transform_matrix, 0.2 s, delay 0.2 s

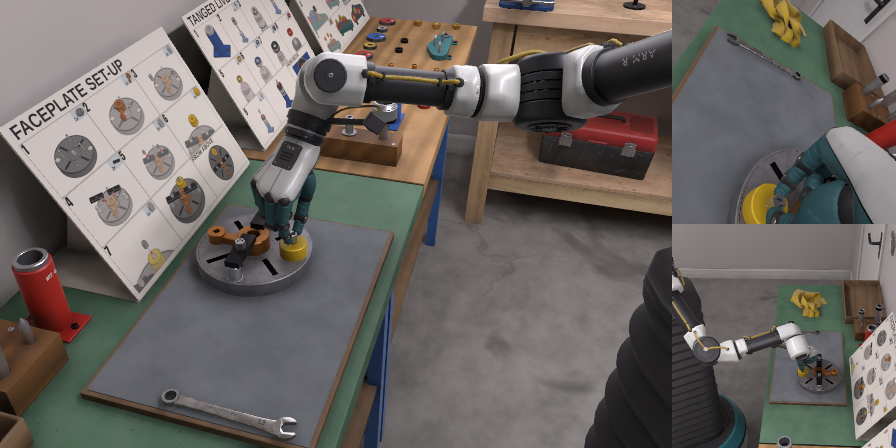R 442 -479 79, 0 -1 -100, 70 71 -1, 0, tips 15 36 123, 16 59 125, 6 44 72, -10 40 64, -21 40 57. Base. Camera 520 268 633, -15 -80 -58, -98 19 0
matrix: -0.714 0.700 -0.003 0.442 0.700 0.714 -0.005 -0.479 -0.001 -0.006 -1.000 0.079; gripper: 0.000; thumb: 0.015 0.036 0.123; index: 0.016 0.059 0.125; middle: 0.006 0.044 0.072; ring: -0.010 0.040 0.064; little: -0.021 0.040 0.057
base: 0.000 0.000 0.000

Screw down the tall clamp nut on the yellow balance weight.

matrix: -0.131 0.991 -0.001 0.441 0.991 0.131 -0.002 -0.478 -0.001 -0.001 -1.000 0.080; gripper: 0.001; thumb: 0.016 0.046 0.120; index: 0.018 0.044 0.120; middle: 0.006 0.044 0.067; ring: -0.010 0.040 0.060; little: -0.021 0.040 0.055
